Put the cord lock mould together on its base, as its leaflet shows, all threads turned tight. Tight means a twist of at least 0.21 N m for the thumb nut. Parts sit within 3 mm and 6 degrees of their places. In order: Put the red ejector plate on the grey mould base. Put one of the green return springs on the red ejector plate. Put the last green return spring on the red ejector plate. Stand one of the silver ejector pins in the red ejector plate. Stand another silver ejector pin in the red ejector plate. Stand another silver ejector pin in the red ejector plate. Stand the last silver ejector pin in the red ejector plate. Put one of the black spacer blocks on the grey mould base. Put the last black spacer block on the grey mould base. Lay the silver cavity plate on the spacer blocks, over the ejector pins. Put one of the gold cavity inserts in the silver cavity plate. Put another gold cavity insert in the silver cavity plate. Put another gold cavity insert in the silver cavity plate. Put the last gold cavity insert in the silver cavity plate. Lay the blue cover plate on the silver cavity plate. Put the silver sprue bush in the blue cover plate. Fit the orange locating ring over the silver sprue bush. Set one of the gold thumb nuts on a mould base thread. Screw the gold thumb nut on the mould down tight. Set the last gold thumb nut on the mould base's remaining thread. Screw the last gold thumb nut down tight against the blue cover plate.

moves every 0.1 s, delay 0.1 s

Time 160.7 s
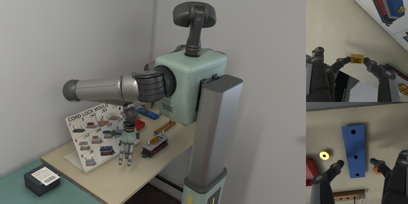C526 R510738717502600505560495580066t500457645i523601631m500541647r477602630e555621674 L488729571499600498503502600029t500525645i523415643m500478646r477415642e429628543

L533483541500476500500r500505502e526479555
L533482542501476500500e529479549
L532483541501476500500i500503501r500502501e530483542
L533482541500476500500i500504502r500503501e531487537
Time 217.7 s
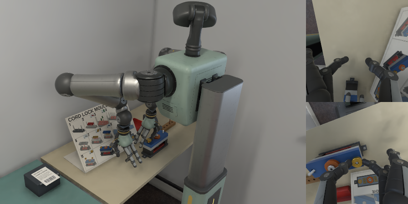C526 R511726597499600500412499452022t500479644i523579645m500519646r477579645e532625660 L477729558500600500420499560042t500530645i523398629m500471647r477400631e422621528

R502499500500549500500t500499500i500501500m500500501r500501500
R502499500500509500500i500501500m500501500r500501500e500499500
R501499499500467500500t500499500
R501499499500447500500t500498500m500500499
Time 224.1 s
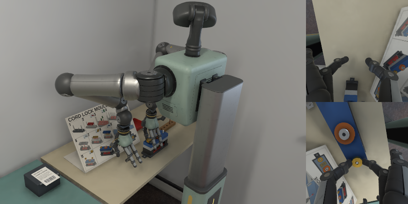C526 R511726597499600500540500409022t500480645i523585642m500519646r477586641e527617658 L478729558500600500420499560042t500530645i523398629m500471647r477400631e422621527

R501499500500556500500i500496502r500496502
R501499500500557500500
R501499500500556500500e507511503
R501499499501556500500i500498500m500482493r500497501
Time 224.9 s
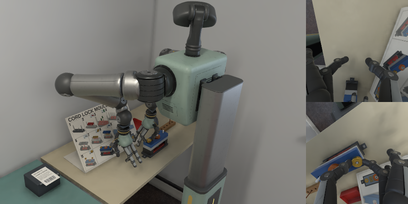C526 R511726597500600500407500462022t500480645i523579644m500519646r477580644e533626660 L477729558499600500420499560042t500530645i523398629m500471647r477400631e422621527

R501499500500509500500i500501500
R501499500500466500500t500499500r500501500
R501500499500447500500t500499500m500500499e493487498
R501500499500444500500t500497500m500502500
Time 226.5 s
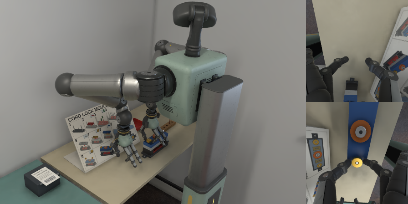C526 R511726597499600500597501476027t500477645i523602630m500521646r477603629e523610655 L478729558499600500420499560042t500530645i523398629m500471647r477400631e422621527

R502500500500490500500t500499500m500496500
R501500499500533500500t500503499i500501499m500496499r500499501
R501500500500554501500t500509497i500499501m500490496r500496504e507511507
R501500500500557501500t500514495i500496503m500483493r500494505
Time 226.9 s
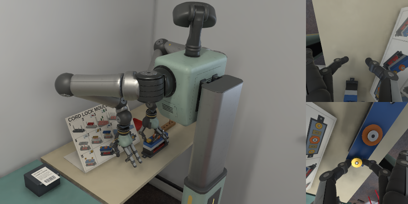C526 R511726597499600500596501471025t500477645i523601631m500520647r477603629e524611655 L478729558500600500420499560042t500530645i523398629m500471647r477400631e422621527

R501499500500557500500t500514495i500493505m500482493r500494505
R501499500500557500500i500493505r500494505e507511506
R501499500500557500500i500493505r500494505
R502499500500556500500i500493504r500493505
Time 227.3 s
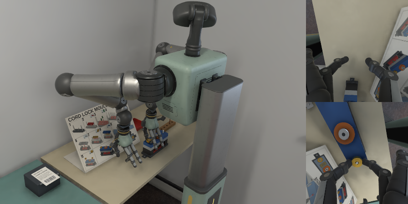C526 R511726597499600500541500409022t500479644i523594636m500519646r477596635e527617658 L478729558500600500420499560042t500530645i523398629m500471647r477400631e422621527

R502499500500557500500i500493504m500482493r500494504e508512505
R501499500500557500500i500493504 Le500497502
R501499499500556500500i500493504r500495503
R501499499500557500500i500493504r500494503e506509503
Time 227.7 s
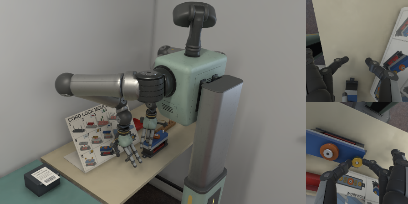C526 R511726597499600500458500409022t500480644i523585641m500519646r477589640e531622660 L477729558499600500420499560042t500530645i523398629m500471647r477400631e422620528

R502499500500557500500i500494503
R501499500500557500500t500509497i500497501m500486495r500498501
R502499499500557500500t500503499i500501499m500495499r500502499
R502499499500548500500t500499500i500504498m500501500r500504498e504507501
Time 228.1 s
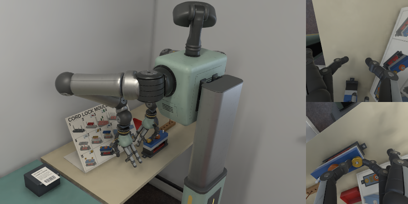C526 R511726597499600500404499472022t500479645i523579644m500519646r477584642e534627661 L477729558499600500420499560042t500530645i523398629m500471647r477400631e422620528

R501499500500509500500
R501499500500467500500t500499500
R501500499500448500500t500499500m500500499
R501500499500443500500t500497500m500502500e493488497
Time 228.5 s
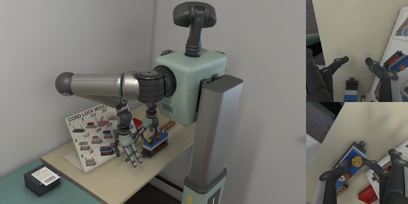C526 R511726597499600499405499468026t500478645i523583643m500522646r477587641e533626661 L478729558499600500420499560042t500530645i523398629m500471647r477400631e422620528

R501499500500443501500t500496500m500503500
R501499500500444501500t500497500
R501500500500444500500t500498500i500510494r500507495e493489496
R501499500501444500500i500513492r500511492
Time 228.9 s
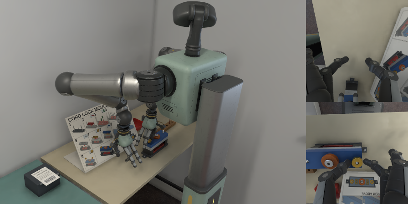C526 R512726597499600500454499411031t500475645i523583643m500524646r477587641e531622660 L477729558499600500420499560042t500530645i523398629m500471647r477400631e422620528

R501499499500443500500t500499500i500513491r500512491
R501499500500444500500i500511492r500509493e494487496
R500499500500444500500t500499500i500508494
R501500500500444500500t500501500i500506495m500499500r500504497
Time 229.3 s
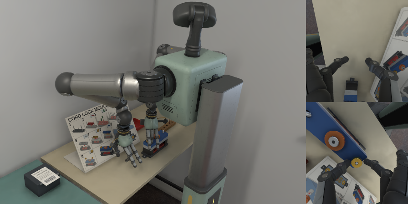C526 R512726597499600500536501407033t500474645i523597634m500524646r477599632e527617658 L478729558500600500420499560042t500530645i523398629m500471647r477400631e422620528

R501500500500444500500t500505500m500496500r500502498e494488495
R501499500500443500500
R501499499500444500500t500505500m500496500
R501499499500447500500t500505500m500496500e494488494
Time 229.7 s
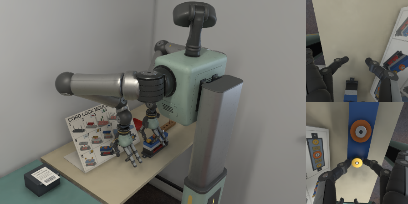C526 R511726597499600500597501476027t500477645i523599632m500521646r477602629e523610655 L478729558499600500420499560042t500530645i523398629m500471647r477400631e422620528

R501499500500467500500t500501500m500500501
Rt500505498i500503498m500493498r500499501
Rt500509497i500499500m500485495r500495504
Rt500512495i500496503m500480492r500494505
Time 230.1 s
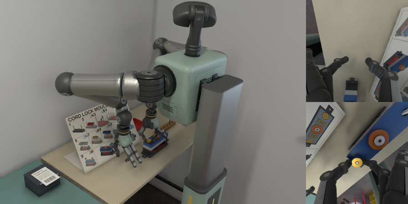C526 R511726597499600500599501516025t500479645i523599632m500521647r477602629e522608654 L477729558499600500420499560042t500530645i523398629m500471647r477400631e422620528

R502499500500504500500i500494505m500482493r500494505
R502499500500523500500t500513496i500494505m500481493r500494505
R502499500500545501500i500493505r500493505e507509508
R501499500500555501500i500494504m500482493r500493505
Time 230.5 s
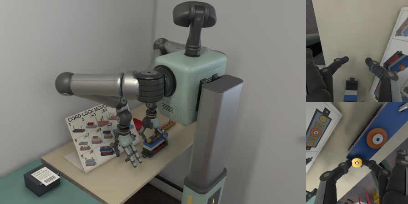C526 R511726597499600500600501501022t500479645i523595636m500519646r477596635e523609654 L477729558500600500420499560042t500530645i523398629m500471647r477400631e422620528

R501499500500557500500t500513495i500495504r500493504
R501500499500557500500i500494503r500493504e506511506
R501500499500557500500i500495503r500493504
R501499500500556500500r500493504
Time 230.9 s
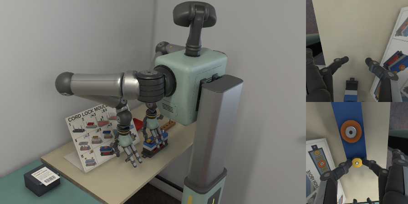C526 R511726597499600500559501420022t500480645i523586641m500519646r477586641e527616657 L478729558499600500420499560042t500530645i523398629m500471647r477400631e422620528

R501499500500557500500i500496502r500493504e507511504
R501500500500556500500
R501499500500557500500
R502499500500556500500i500497501r500498501e507510504
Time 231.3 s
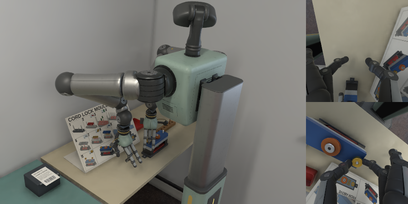C526 R511726597500600500488500401022t500480644i523582643m500519646r477580644e529620659 L478729558500600500420499560042t500530645i523398629m500471647r477400631e422620528

R501500499500556500500
R501499499501557500500i500497501
R501499500501556500500t500509497m500485495e505509502
R502500500500557500500t500503499i500501500m500495498
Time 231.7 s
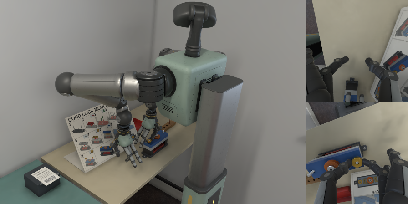C526 R511726597500600500418500443022t500480644i523579644m500519646r477578645e532625660 L478729558500600500420499560042t500530645i523398629m500471647r477400631e422620528

R502499500500549500500t500499500m500501500
R502499500500509500500
R501500500500467501500t500499500e496492499
R501500499500447500500t500499500m500500499
